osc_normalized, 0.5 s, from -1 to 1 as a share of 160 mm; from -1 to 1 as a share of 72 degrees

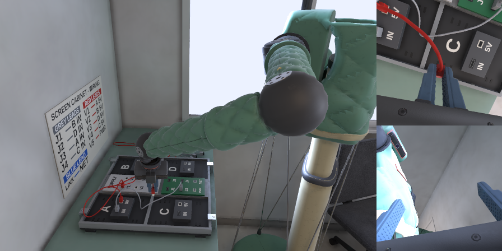R 244 -188 1178, 20 47 86, 98 -15 -14, 110. L 392 623 1042, 12 -19 -97, -85 -53 0, 11. Base. Camera -108 1272 1664, 44 -80 -41, -87 -48 1

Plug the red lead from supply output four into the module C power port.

[-0.008, 0.000, 0.002, 0.000, 0.000, 0.000, -1.00, -0.301, -0.531, -0.211, -0.267, -0.147, -0.081, 1.00, 0.000, 0.000, 0.000]
